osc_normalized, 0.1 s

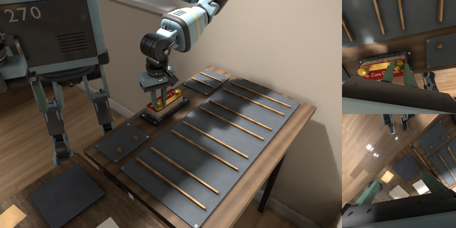R 425 -80 254, 0 0 -100, 0 100 0, 110. L 270 297 67, 0 1 -100, 9 -100 -1, 24. Base. Camera 976 110 627, -73 24 -64, 32 95 -2

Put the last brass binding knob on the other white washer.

[0.000, 0.000, 0.000, 0.000, 0.000, 0.000, -1.00, 0.000, 0.000, 0.000, 0.000, 0.001, -0.291, 0.73, 0.000, 0.000, 0.000]
